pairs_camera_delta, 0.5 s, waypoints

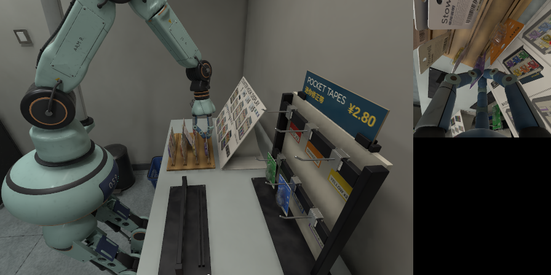R 0 -12 822, 11 93 34, 99 -12 -1, 3, tips 0 -11 147, 8 5 147, -7 5 148. Base. Camera 530, -2 -85 -53

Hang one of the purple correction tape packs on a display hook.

position x=-1 y=-16 z=-9 grip=+4 thumb thumb_x=+0 thumb_y=+17 thumb_z=-9 index index_x=-20 index_y=-12 index_z=-14 middle middle_x=+19 middle_y=-12 middle_z=-15 | base forward=+0 left=+0 turn_left=+0.0
